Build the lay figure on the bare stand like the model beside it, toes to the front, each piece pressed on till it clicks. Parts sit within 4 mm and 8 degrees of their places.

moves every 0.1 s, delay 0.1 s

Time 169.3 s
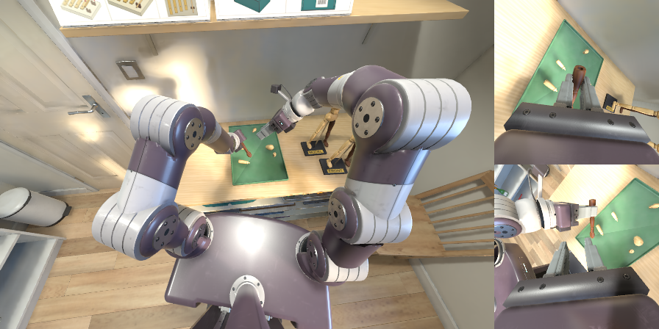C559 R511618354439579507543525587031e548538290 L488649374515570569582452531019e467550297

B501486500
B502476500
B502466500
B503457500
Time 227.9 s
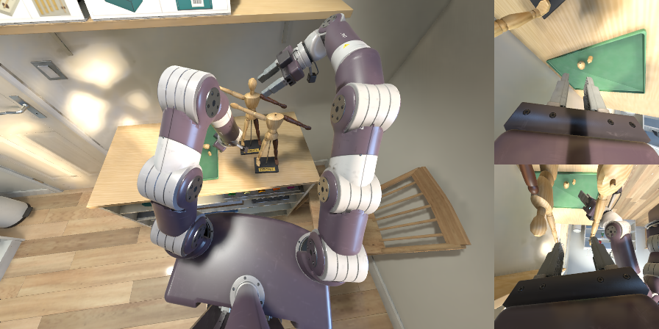C559 R511587379424565500519521404052e549553312 L465656374468580550442525423031e470548314

B507555502
B506546502
B505535502
B503521501
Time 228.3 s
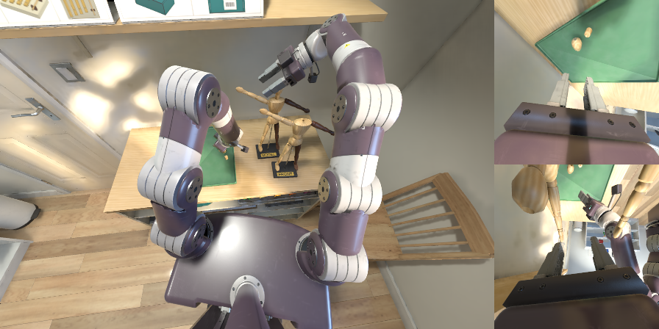C559 R512587379424565500519521404052e551553311 L466657373468580550442525423031e472548313

hold
hold
hold
hold
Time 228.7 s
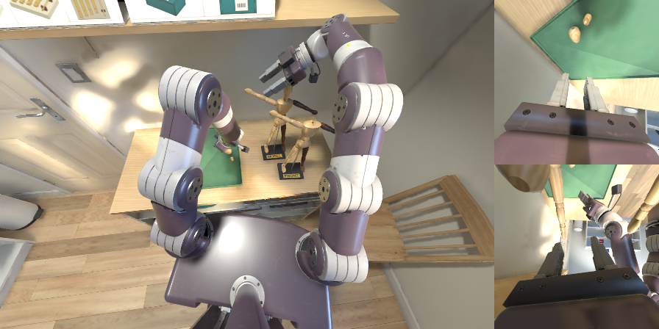C559 R512587379424565500519521404052e553553310 L467656373468580550442525423031e474548313

hold
hold
hold
hold
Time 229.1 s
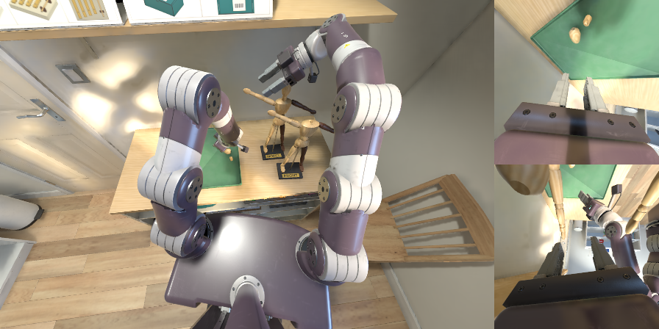C559 R511587379424565500519521404052e553553310 L466656374468580550442525423031e474548313

L502505504499498502518
L502513510498495504500
L504522516496492506500
L506527520495490507500
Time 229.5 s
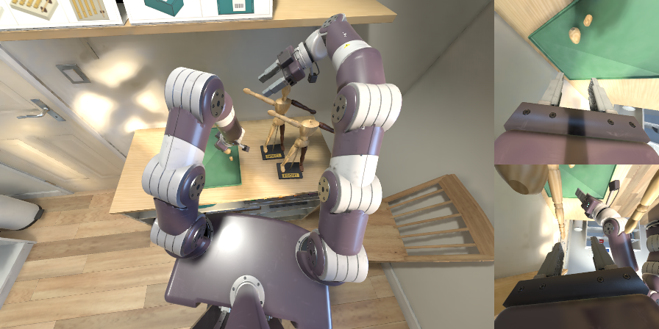C559 R511587379424565500519521404052e552553311 L466658375465580548443523421048e475551317

L509532521493488506500
L511534520493487505500
L512531516493488503500
L512528512493490501500
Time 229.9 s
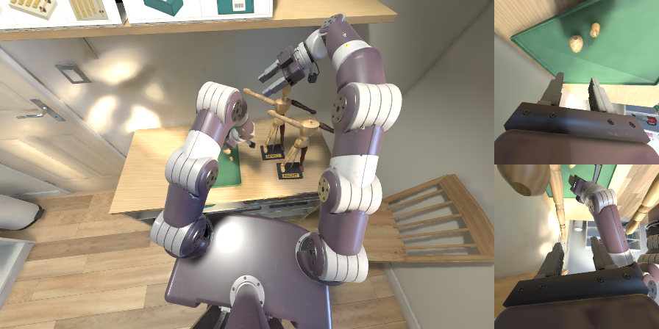C559 R511587379424565500519521404052e552553310 L469672384449580532457509410049e483567329

L510523508494493499500
L508522505495495499500
L505519503
L502517501
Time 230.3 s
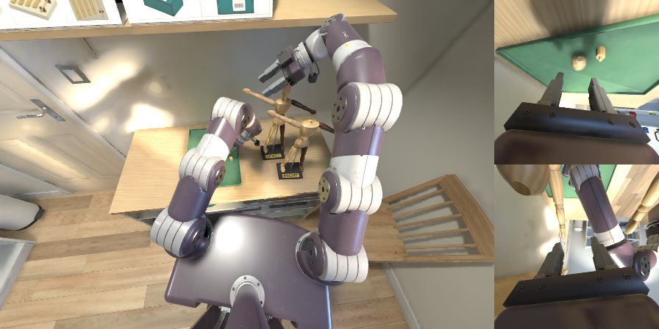C559 R511587379424565500519521404052e552552310 L473683388446582518468500405049e487582336

L500510500
hold
hold
hold
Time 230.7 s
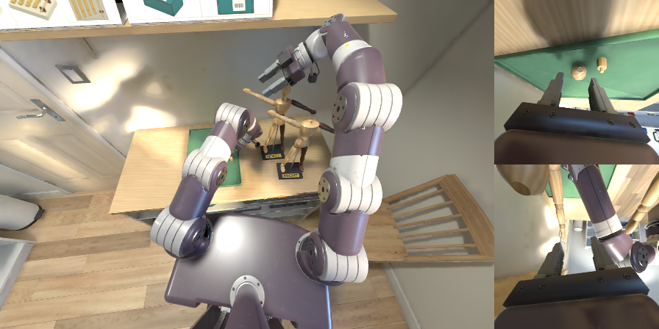C559 R511587379424565500519521404052e552552310 L474688388446582517469499405049e488586337

hold
L498500499499500496500
L497501499498499493500
L496502499497499491500
L495502498497499491500
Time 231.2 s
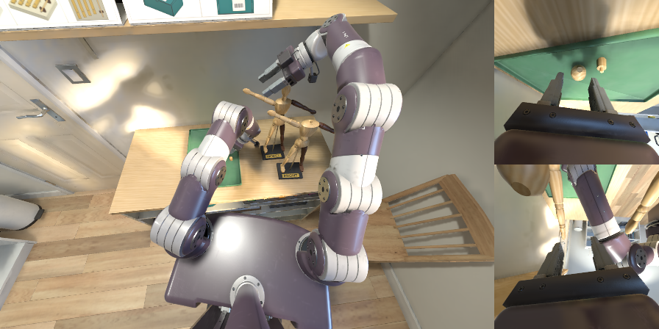C559 R511587379424565500519521404052e552553310 L473688388449584517468499405049e486585338

L496502499497499491500
L496502499498499492500
L495507500499500495500
L494513501
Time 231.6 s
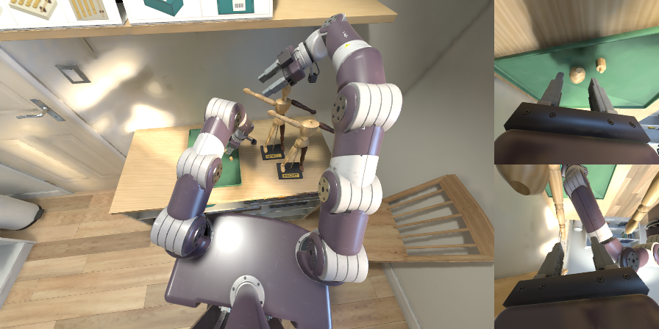C559 R511587379424565500519521404052e552553310 L472690388461591512470499405049e481583339

L493517501
L493516502
L494512501
L496507500
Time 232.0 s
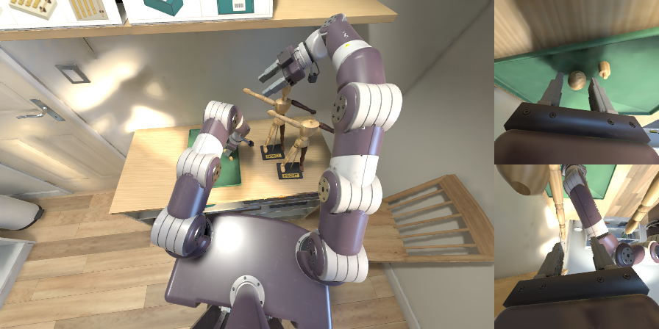C559 R511587379424565500519521404052e552553310 L469696389462592511470499405049e479587341

L498503499
hold
hold
hold
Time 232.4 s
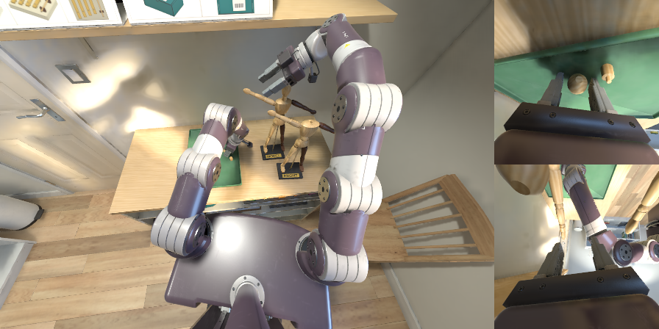C559 R511587379424565500519521404052e552552310 L468699389462592511470499405049e478589342

L500499499500500500460
L500499499500500500460
L500499499500500500460
hold
R500498499501500500500 L500492498
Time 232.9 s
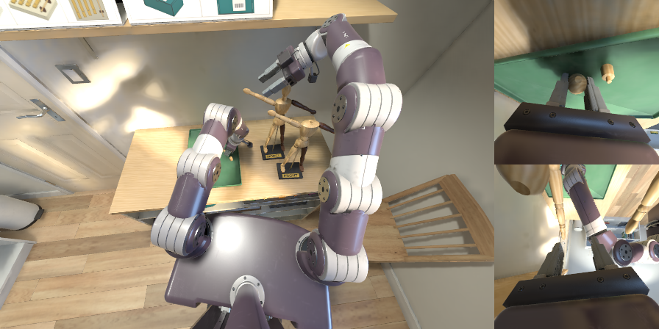C559 R511587379424565500519521404052e552553310 L468699389462592511470499405032e478589342

R502497499504501501500 L501480498
R504495499507502501500 L500471500503498500500
R506494498508503501500 L496471502507494500500
R506493499510503501500 L491474505512489500500
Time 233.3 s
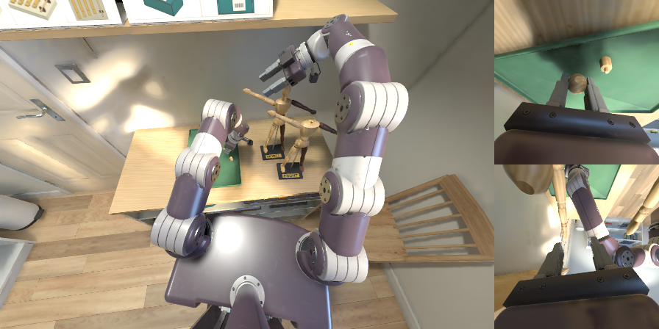C559 R512586379424564504517526405052e553550307 L468692389462592512471501404032e478584340

R506493500510503501500 L487477509517485500500
R507494500510504500500 L487479512520483498500
R506495499509504500500 L488481511519485496500
R505495498507503500500 L491484508516488496500
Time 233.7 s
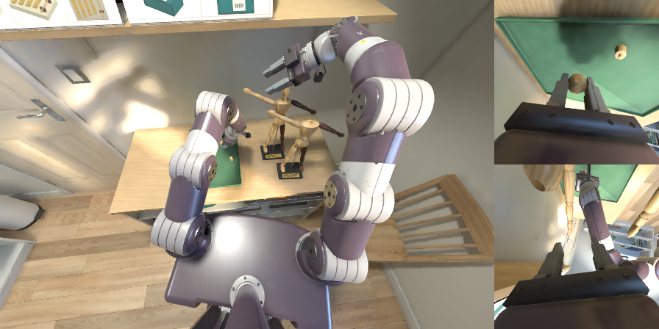C559 R515584379423562516512539409052e554545301 L464683393460588525490523403032e476576337

R504496498505502499500 L493487506513491496500
R503497499504501499500 L496492503508494497500
L498496501
hold
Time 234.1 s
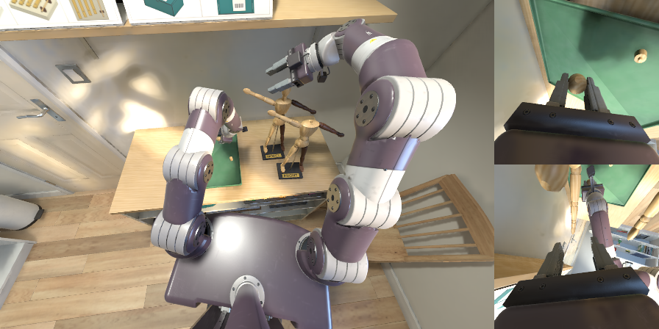C559 R517582379424561524510547412052e554542297 L461677397460584536504541409032e474572335

hold
hold
B497503500
B490510500
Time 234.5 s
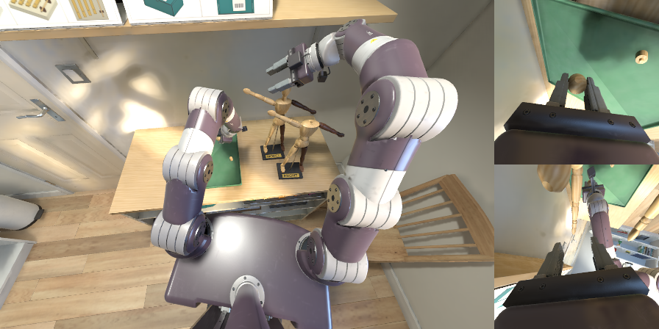C559 R517582379424561524510547412052e554542297 L461677397460584536505541409032e474572335

B479521499
R495498495 L497498497 B469532499
B462540499
B459543499
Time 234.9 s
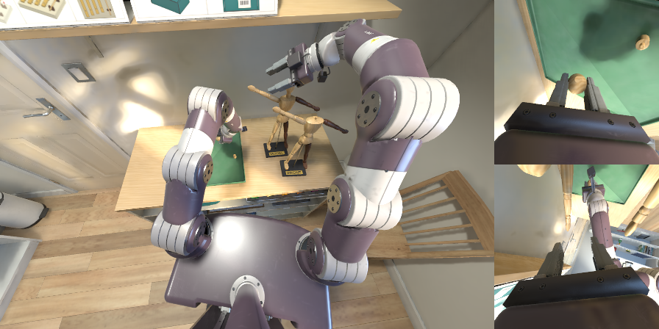C559 R516583379424560524510547412052e549541292 L460678395460584536505541409032e469571331

B459543499
B463538499
B471530499
B481519499
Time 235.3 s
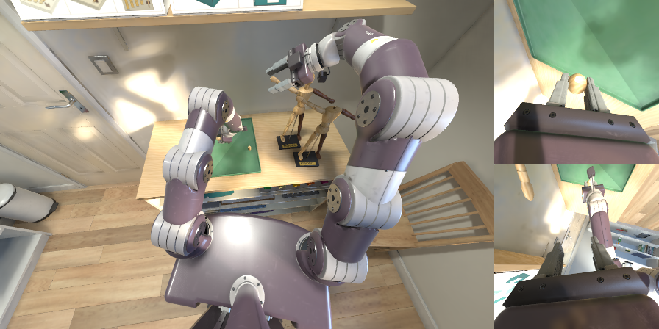C559 R517582379424561524510547412052e555542297 L461677397461584536505541409032e475572336

B492509500
hold
hold
hold
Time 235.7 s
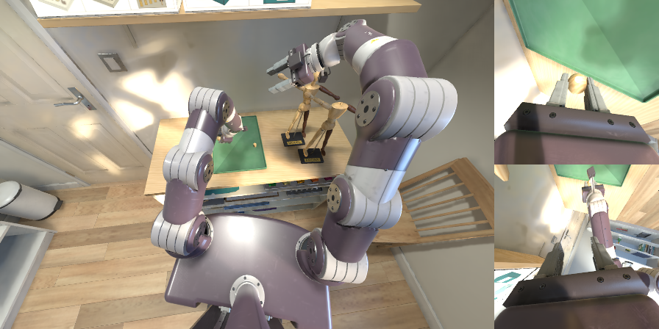C559 R517582380424561524510547412052e555542298 L462677397460584536505541409032e475572336

R498498497500500500500
hold
hold
R500499499
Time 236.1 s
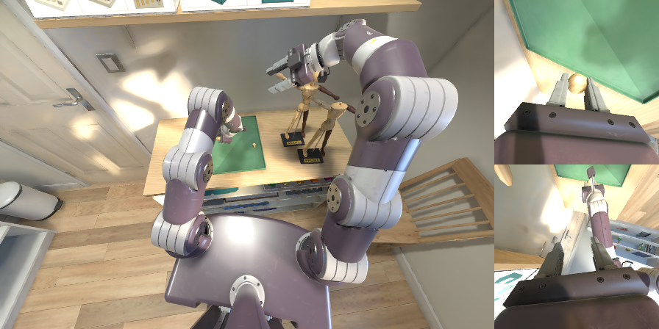C559 R517582379424561524510547412052e554542297 L461677397460584536505541409032e474572335

hold
hold
hold
L507500500505492497500
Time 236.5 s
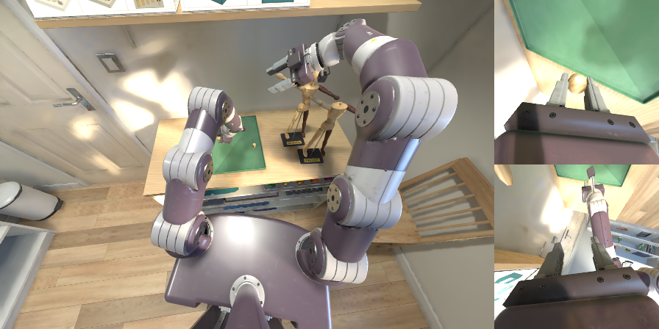C559 R517583379424561524510547412052e554542297 L461677397460584536505541409032e474572335

L515501502511483495500
L525503504517474492500
R500501501501500500500 L531504505521468489500
R496508508504499497500 L536504506526464485500
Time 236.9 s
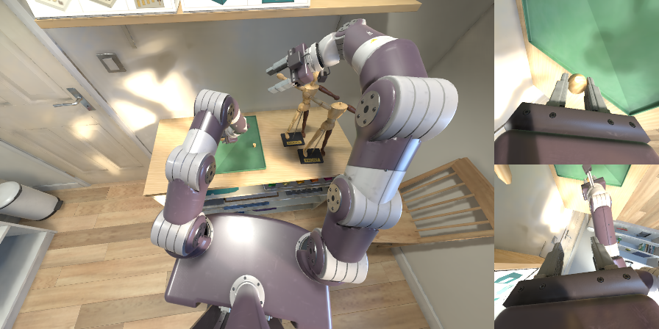C559 R517582379424561524510547412052e554542297 L467678398458582539527552419032e479575335

R491518517508498494500 L538503506529462483500
R484528526512499491500 L539503505531463481500
R481536533513500490500 L538503504532464480500
R480542536511504491500 L538502503533465478500
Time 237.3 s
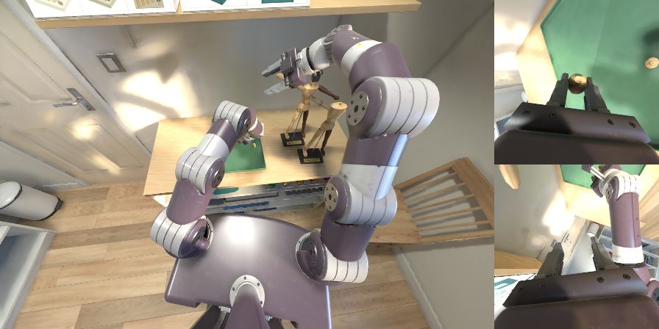C559 R513589386428564529515555418052e551544301 L482680401453575547571564470032e489583333

R481545536508508493500 L538501502533467477500
R483551535506512495500 L536500501532471476500
R486555535505515497500 L532499500530475477500
R492558533503519499500 L526501499525480480500
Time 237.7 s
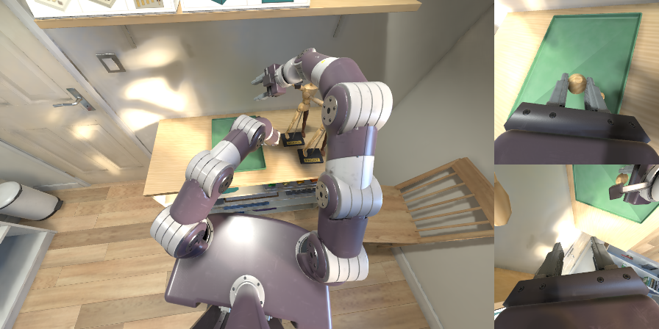C559 R506609401439567542514562423052e546552310 L498681402450565558587536534032e500592329

R498559531501521500500 L520502500519485484500
R508561527498524504500 L512508499512491490500
R518559523495525507500 L505512500505496495500
R527557518493524510500 L501510499
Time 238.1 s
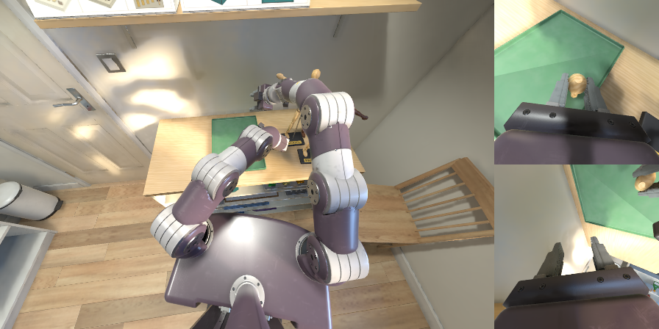C559 R504630414451566556496563422052e541565319 L506682402451559564581504558032e505598326

R532553514492521512500
R535548509493515511500
R536542505495508508500 L499499499
R534537502498502504500
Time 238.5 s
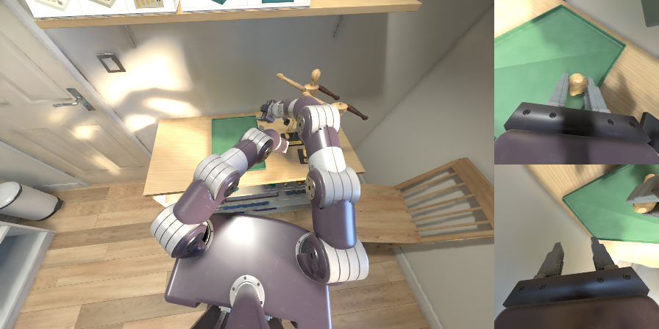C559 R517656421460566563461550423052e544579326 L507685402451559565580501560032e505601326

R530533500500498502500
R523525498501496501500
R516517497502496500500
R508509497
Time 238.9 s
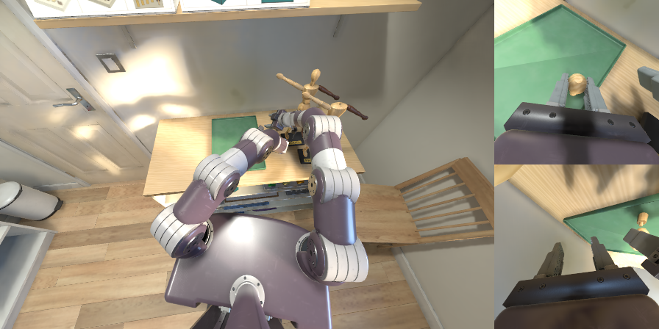C559 R529670422456566561460547421052e552590330 L507685402451559565580501560032e505601326

hold
hold
R499498499
hold
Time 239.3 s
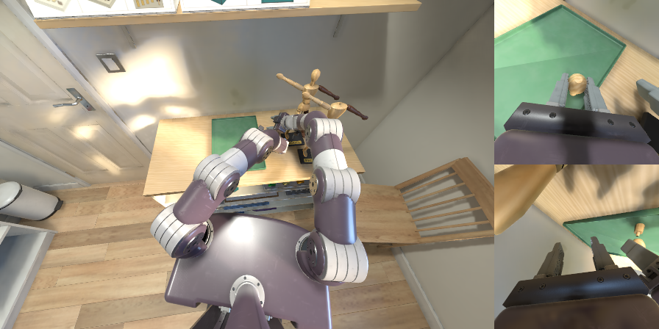C559 R532672422455565561461548421052e554593330 L507685402451559565580501560032e505601326

hold
hold
L499502501501500501500
L498505502501500502500
L498506501
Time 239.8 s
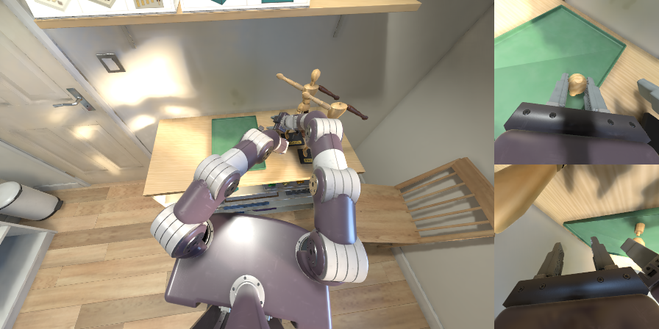C559 R532672422455565561461548421052e554592331 L507686403451558565580501560032e505602327

L498504500
L499503499501500500500
L499504499
L500504499
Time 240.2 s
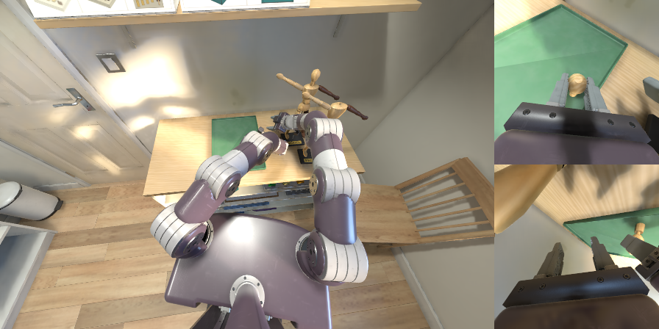C559 R532672422455565561461548421052e554592330 L506688403450557565580502560032e505605327

L500503499
L499502499
hold
L499499499
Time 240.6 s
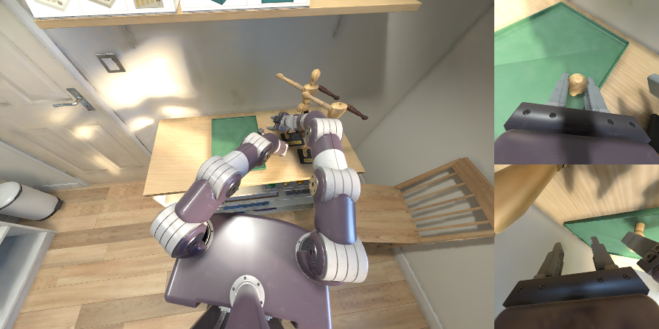C559 R532672422455565561461548421052e554592330 L506690403450557565580502560032e505607327

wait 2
L499503499499500499500
L499508500
L499509500499500499500
L499511500
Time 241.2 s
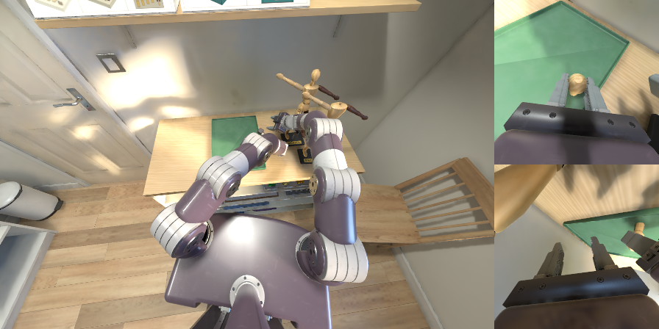C559 R532672422455565561461548421052e554592331 L507690403450557565580502560032e505607327

L499511500
hold
L499506500
L499502499499501499500
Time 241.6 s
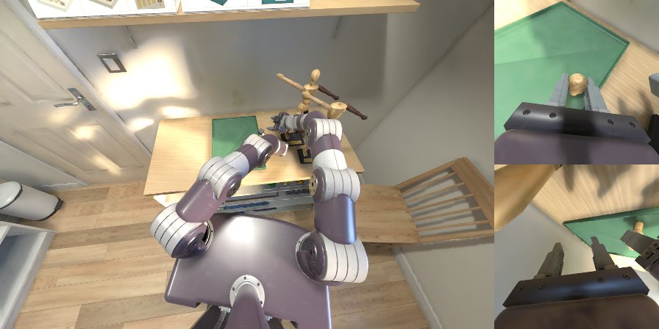C559 R532672423455565562461548421052e554593332 L507691405450556565580502560032e506609329

L499498499
L499493499500500500500
L499488498
L499485497
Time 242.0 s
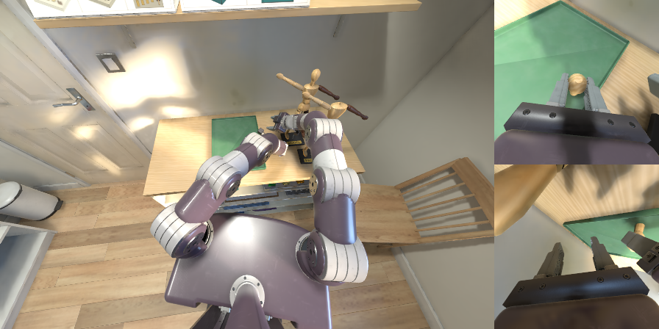C559 R532672422455565561461548421052e554593330 L507690403450557565580502560032e505606327

L499489498
hold
hold
hold
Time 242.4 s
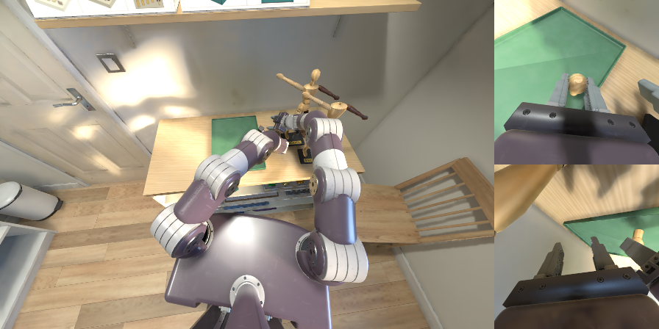C559 R532672422455565561461548421052e554592331 L507686403450557565580502560032e505603327

hold
hold
R500498491500497501500 L496488496
R501497482500495502500 L493476495500501502500
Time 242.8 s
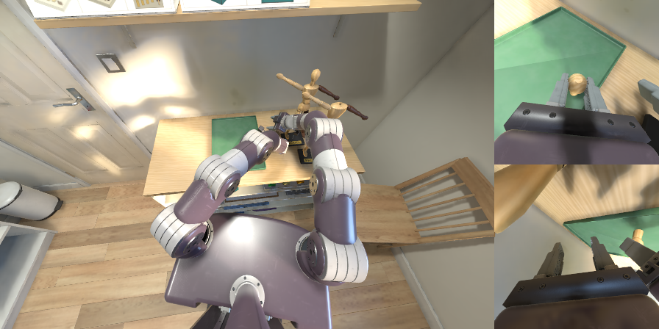C559 R532672422455565561461548421052e554592330 L507686403450557565580502560032e505603327

R502494474500494504500 L490464499499507509500
R504490470500494506500 L489455505498514517500
R509485468499497509500 L489447511498519525500
R513481467498501510500 L491442515499521530500
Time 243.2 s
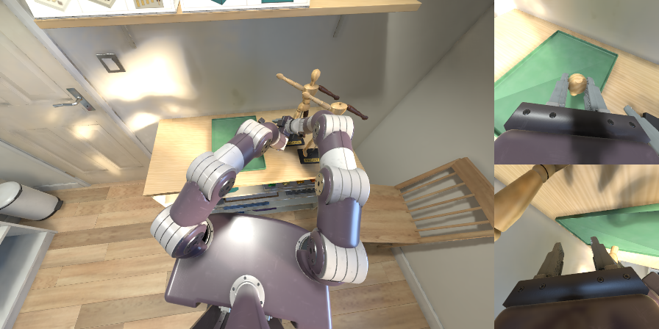C559 R533669411446562557465545418052e558587328 L503670404451550571586517548032e503591325

R516478469497504510500 L493436517501522532500
R518477473497504508500 L496433516503521532500
R520476477498504506500 L498431515507518529500
R522476478499504503500 L500429514510517527500
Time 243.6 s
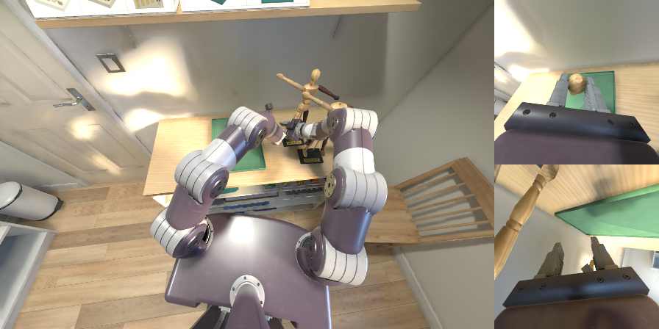C559 R541661400442556559455538419052e564577322 L501644411457528586581555522032e498578323

R524474479501503498500 L503429512513515523500
R527473480503501494500 L507429510515514519500
R530472480505499490500 L511429509518515517500
R531473480507497486500 L516430508519516516500
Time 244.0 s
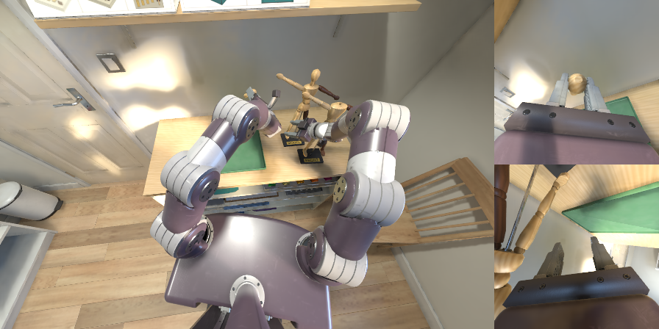C559 R551650391446557562453542422052e568565314 L504614417473500596564574518032e492567319

R532473480509495482500 L523431507520518517500
R531474480510493479500 L529433504519520520500
R530475480510491476500 L535442501518520525500
R529476479510489473500 L539451499518519530500
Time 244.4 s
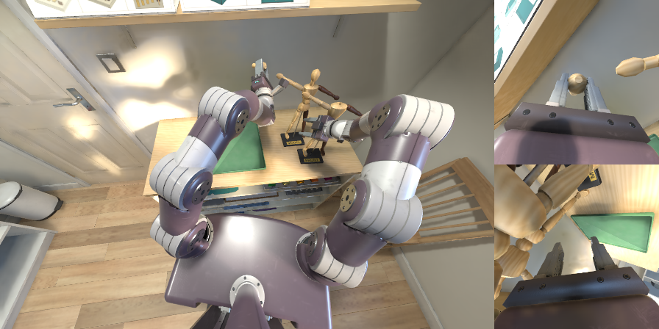C559 R564639383457561567473562426052e570555303 L514587420503471596548584525032e486561317

R529477478509488472500 L542461496518517534500
R527478478508488472500 L542470493518514537500
R523480480506489474500 L541478491520511539500
R519482482505490477500 L539485489521509539500
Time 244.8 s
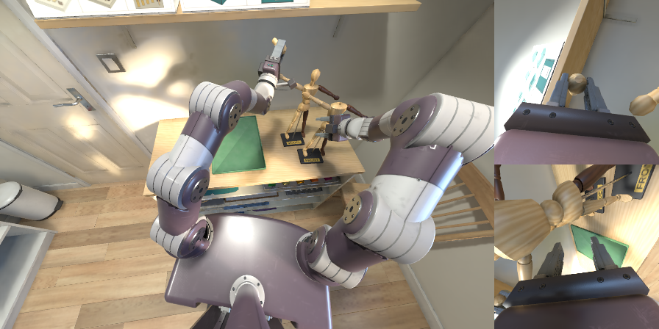C559 R575631376468566568507574433052e569546291 L530573418536459584516591538032e482558318

R515486485503491480500 L536489488523507538500
R513488487502492483500 L533493487524506537500
R509491490502494487500 L530495486524505534500
R506493493502496491500 L527497486525504532500
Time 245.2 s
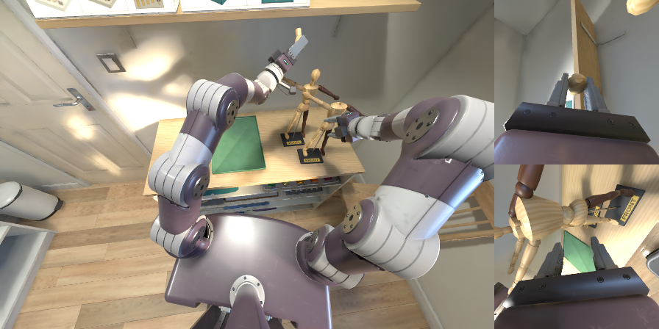C559 R582625370479570569537571439052e567541283 L546569414566463565475571566032e480558320

R503495496501498495500 L526498485528503532500
R501498498 L525500485530503532500
L525502484533504532500
L524503484535505532500
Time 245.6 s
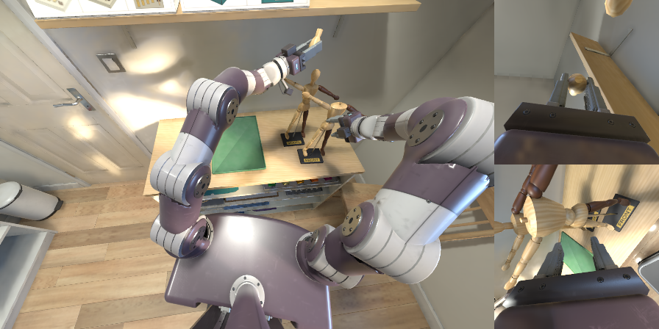C559 R584624368482570569545568442052e566540281 L557568408583475549456524587032e480558320

L522504484536505531500
L521504483538505531500
L520505483539506529500
L519507484540507528500
